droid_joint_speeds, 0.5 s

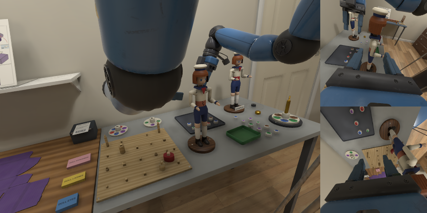R joints 14 17 90 26 -105 -81, 550 -235 991, 11 42 -90, -96 27 0, 53. L joints -6 20 63 73 -96 80, 488 -43 1001, -25 -93 -28, -97 26 0, 60. Torso joints 806. Base. Camera 56 286 1173, 80 -47 -37, -54 -83 -11

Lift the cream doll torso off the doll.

[0.00, 0.00, 0.00, 0.00, 0.00, 0.00, 0.44, -0.29, 0.02, -0.16, 0.05, 0.30, -0.06, 0.36, 0.000, 0.000, 0.000, 0.000]
